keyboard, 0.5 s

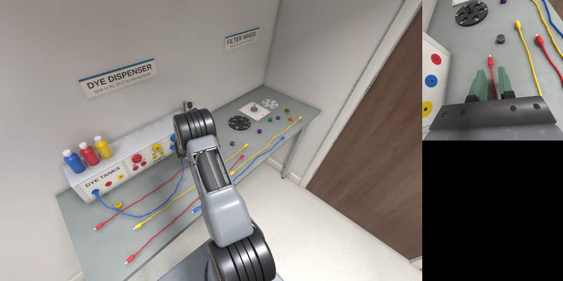R -1 693 671, 63 52 58, 67 2 -74, 24. Base. Camera 747, 0 70 72, 100 0 0

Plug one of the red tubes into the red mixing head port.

> d19 f13 w23
